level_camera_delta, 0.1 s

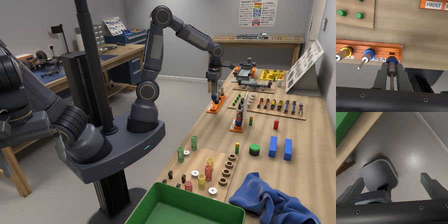R -345 334 427, 1 100 0, -92 1 -40, 110. L 221 470 1132, -1 100 0, -44 0 -90, 16. Base. Camera 589, -3 45 89, 100 7 0

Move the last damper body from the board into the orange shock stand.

R500500500 L500523500500500500484 B500500500
